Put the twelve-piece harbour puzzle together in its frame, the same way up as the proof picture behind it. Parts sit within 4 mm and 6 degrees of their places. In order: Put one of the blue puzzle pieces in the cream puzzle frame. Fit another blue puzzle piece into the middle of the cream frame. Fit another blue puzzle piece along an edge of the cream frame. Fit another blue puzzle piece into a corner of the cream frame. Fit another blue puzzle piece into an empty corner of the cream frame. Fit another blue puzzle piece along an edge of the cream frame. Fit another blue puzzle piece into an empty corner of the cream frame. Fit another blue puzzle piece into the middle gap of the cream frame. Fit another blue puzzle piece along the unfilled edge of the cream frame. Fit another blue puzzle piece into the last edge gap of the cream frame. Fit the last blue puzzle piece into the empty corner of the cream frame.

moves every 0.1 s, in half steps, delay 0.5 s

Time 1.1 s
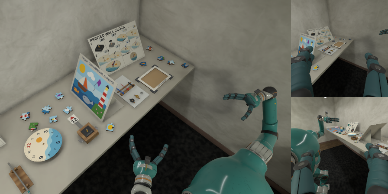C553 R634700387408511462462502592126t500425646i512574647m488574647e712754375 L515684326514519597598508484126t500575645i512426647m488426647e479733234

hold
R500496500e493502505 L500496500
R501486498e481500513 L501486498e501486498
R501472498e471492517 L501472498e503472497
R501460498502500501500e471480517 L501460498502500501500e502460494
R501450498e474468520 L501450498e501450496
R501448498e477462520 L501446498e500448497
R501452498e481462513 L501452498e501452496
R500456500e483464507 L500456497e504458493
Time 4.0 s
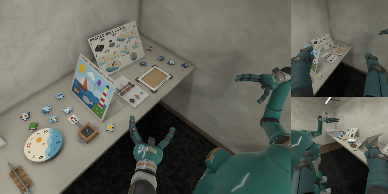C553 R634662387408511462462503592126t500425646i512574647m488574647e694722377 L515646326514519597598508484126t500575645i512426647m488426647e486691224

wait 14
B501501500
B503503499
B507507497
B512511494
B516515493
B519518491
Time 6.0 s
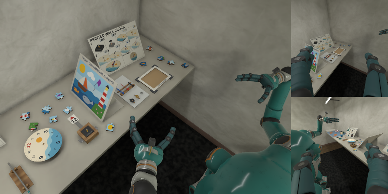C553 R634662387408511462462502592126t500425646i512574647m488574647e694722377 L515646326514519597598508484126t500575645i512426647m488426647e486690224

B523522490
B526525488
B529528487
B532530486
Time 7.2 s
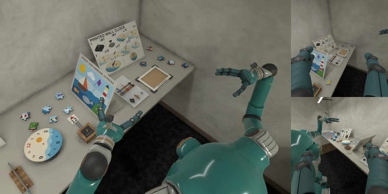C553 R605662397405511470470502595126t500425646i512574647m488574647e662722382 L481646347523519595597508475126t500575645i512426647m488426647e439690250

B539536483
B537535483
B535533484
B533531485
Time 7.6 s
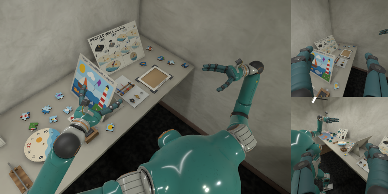C553 R588662404404511476476502597126t500425646i512574647m488574647e644722386 L462646361528519594595508470126t500575645i512426647m488426647e415690266

B531529486
B528526488
B525523489
B521520490
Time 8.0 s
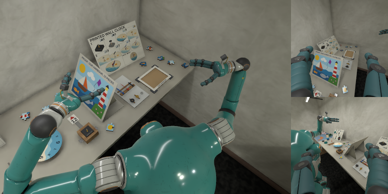C553 R573662412403511481481502598126t500425646i512574647m488574647e628722391 L444646375533519592593508465126t500575645i512426647m488426647e393690283

B518517492
B514513494
B510509496
B505506498
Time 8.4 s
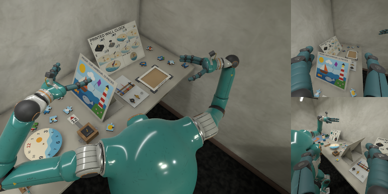C553 R560662418402511485485502599126t500425646i512574647m488574647e615722395 L430646387537519591592508461126t500575645i512426647m488426647e376690296

hold
hold
hold
hold
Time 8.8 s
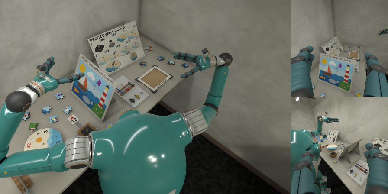C553 R554662422402511487487502599126t500425646i512574647m488574647e609722397 L423646394539519590591508459126t500575645i512426647m488426647e368690303

hold
hold
hold
hold
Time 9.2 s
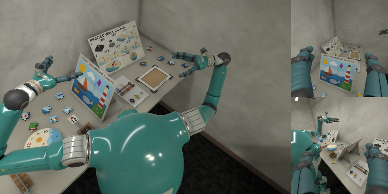C553 R553661422401511487487502599126t500425646i512574647m488574647e608722397 L422646394539519590591508459126t500575645i512426647m488426647e367690304

hold
R487500496493502492500t500506500i500494500m500494500 L471498504487498498500t500494500i500506500m500506500
R470498488486502484500t500512500i500488500m500488500 L441498507472496498500t500488500i500512500m500512500
R454498480478504476500t500511500i500489500m500489500 L411506510457492497500t500488500i500512500m500512500
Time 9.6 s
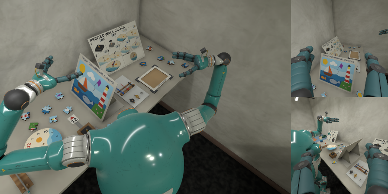C553 R553662422401511487487502599126t500425646i512574647m488574647e609722397 L423646394539519590591508459126t500575645i512426647m488426647e368690304

R443498475472508471500t500509499i500490499m500490499 L391518513446488496500t500490500i500511500m500511500
R435502473468510466500t500507500i500489500m500489500 L388540514445486495500t500493500i500511500m500511500
R432508471465512463500t500506500i500489500m500489500 L395564513448486497500t500495500i500511500m500511500
R428520469465516463500t500506500i500488500m500488500 L404582513453484499500t500495500i500511500m500511500
R428532469467520464500t500507499i500489497m500489497 L412592512460484500500t500494499i500511497m500511497
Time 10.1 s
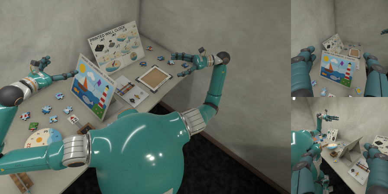C553 R549661420403518487489510599114t500434646i512565647m488565647e612717398 L414646395538531587592501460114t500566646i512435647m488435647e367683303

R428544469468522464500t500507500i500489493m500489493 L421600510463482507500t500492500i500511493m500511493
R428554469471524464500t500508500i500487487m500487487 L429604510468480515500t500492500i500513487m500513487
R428564469471526464500t500509498i500489487m500489487 L433606509473478523500t500491498i500511487m500511487
R430574470471528464500t500509494i500496493m500496493e467434544 L436610509477476524500t500491494i500504493m500504493
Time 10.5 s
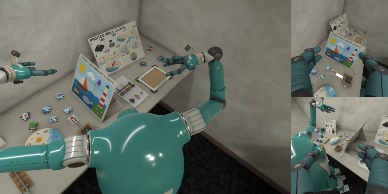C553 R535663414410541488503536593092t500443646i512552647m488552647e619702401 L391657397532562572595484472092t500557646i512448647m488448647e367672301

R428584469476530462500t500509490i500498496m500498496e426466573 L439612510479476521500t500491491i500503496m500503496
R427586471482530460500t500511487i500499498m500499498e398478586 L443608512480480517500t500490487e507452508
R442572478487528467500t500509495i500499499m500499499e403482571 L454588508484486510500t500491494i500501499m500501499e509440513
R460554482493522474500t500502503i500497499m500497499e423486549 L465560503488490505500t500497502i500502498m500502498e505466518
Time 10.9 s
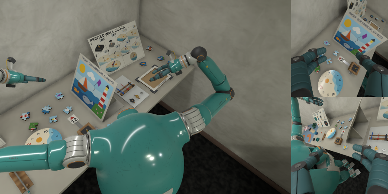C553 R520674407423563490531551580066t500452646i512535637m488535637e621683405 L373680399518581556598485490067t500548646i512465637m488465637e367668300

R468548484494518479500t500497503i500500499m500500499 L472550502490492502500t500502502i500500499m500500499e490522524
R466546483494518479500t500501495 L472548506490492502500t500499495e484554523
R453566482492524476500t500501496i500499500m500499500 L463572507487490500500t500500497i500501500m500501500e486572538
R438590476491532473500t500502498i500497500m500497500 L448594510481486497500t500500497i500500501m500500501
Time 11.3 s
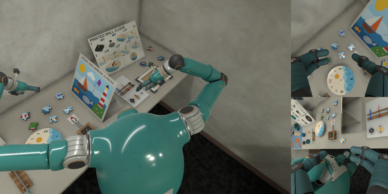C553 R505692401442582494562548562048t500466634i512531631m488531631e603677420 L360704400498590543600499507049t500535634i512469631m488469631e369658301

R429606472490538475500t500500498i500500501m500500501 L438610512478484494500t500500499
R426612468491542478500t500501497e375540510 L434612512477484493500t500497498i500502500m500502500
R430610470492542480500i500502500m500502500e384542496 L437606509475484492500t500498498i500499500m500499500
R432604471491540482500 L442600509473486491500i500499500m500499500
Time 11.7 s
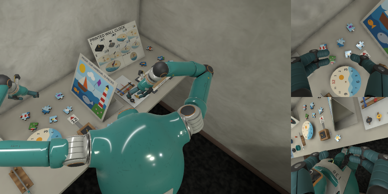C553 R499702398455589497576540551047t500466635i512530630m488530630e590676426 L354714401494593537599501512047t500534634i512470630m488470630e367664305

R435600473490538480500 L452590508477488493500t500500499i500499500m500499500
R438592476493534474500 L465568507483492498500
R450582480494528475500 L476548504489494499500
R468568484496520480500 L487532500493496501500
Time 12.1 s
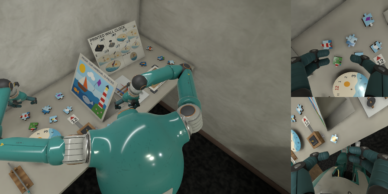C553 R485724392473596501593526526045t500468631i512530631m488530631e563683431 L341737402495598521597500523046t500533631i512470631m488470631e366682319

R482546491499512488500 L494518499496498500500
R493520496 L497508501
hold
L500500500
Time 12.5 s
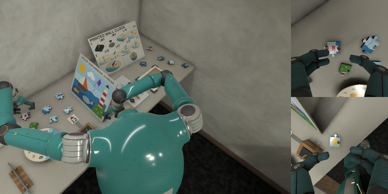C553 R470748386493600501600508495046t500468630i512531630m488531630e536696425 L331757404500600503595499532045t500532630i512469631m488469631e371693340

hold
R496508505498500499500 L496506498499498502500
R488524510499498497500 L490516497499496506500
R486538511499498497500 L490522497
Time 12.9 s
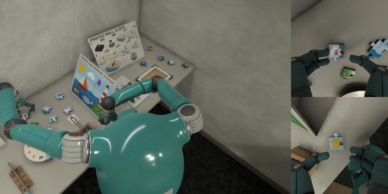C553 R467757384500600500599500487046t500468630i512531630m488531630e531698422 L330761403501600500594499533045t500532630i512469631m488469631e372694343

R489544508 L492524498
R496540505 L496522498
R499530502500500500500 L500520500
R500518500t500507500i500495500m500495500 L500516500t500494500i500505500m500505500
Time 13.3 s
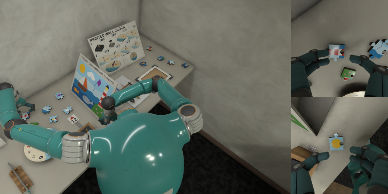C553 R466757384500600500599500487046t500468630i512531630m488531630e531699422 L329761403500600500594500534045t500532630i512469631m488469631e372694343

R500508500 L500510500
R500504500i500495500m500495500 Lt500494500i500505500m500505500
Rt500499500i500500501m500500501 Lt500501500i500501500m500501500
R500500500t500501499i500499500m500499500 Lt500499499i500502499m500502499
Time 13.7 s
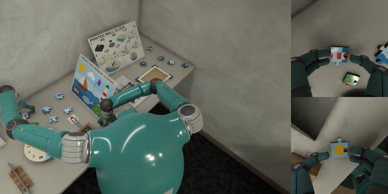C553 R464766386502600499599498488046t500468630i512531630m488531630e530702420 L328766403498600499594502535045t500532630i512469631m488469631e373697344

Rt500502498i500498499m500498499 L500500500t500497498i500503499m500503499
R500492500t500503498i500497499m500497499 L500492500i500502499m500501499
R500480500 L500480500i500503499m500502499
R503452499503500508500t500504499m500497499 L502462501503500504500t500496498m500503499
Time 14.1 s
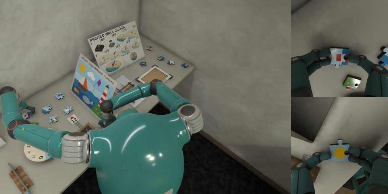C553 R464768386502600499599498488038t500473630i512527630m488527631e530703420 L327768403498600500594502535038t500528630i512473631m488473631e374697345

R503414499507498521500i500496499m500496499 L505444503508502511500t500495498i500504499m500504499
R504394497513494529500t500505499 L513420502514506516500
R506396496513492529500 L521398502519510520500e469446418
R505406498513492529500 L530384503522512524500
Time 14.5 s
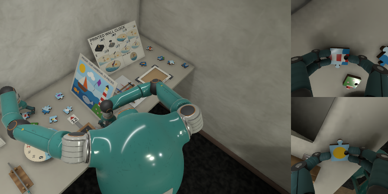C553 R464766386502600499599498488038t500472629i512527630m488527630e530702420 L327766403498600499594502535038t500528629i512473630m488473630e373697344

R503418499512492526500 L537378507521516526500
R503434499513492524500 L541376511522518528500
R504454497512492521500 L543378512522520528500
R503470499510494520500 L546378511518522527500
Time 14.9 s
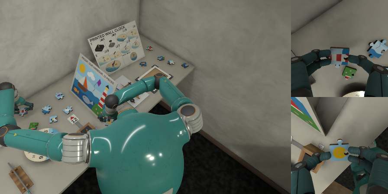C553 R464749386486599506599515492037t500472630i512527630m488527631e534696424 L329753403488599507594509532038t500528629i512473631m488473630e369693335

R500486500508496515500 L548378512516522526500
R500496500505498509500 L548380515511522523500
L549382517505524518500
L555388520497528510500
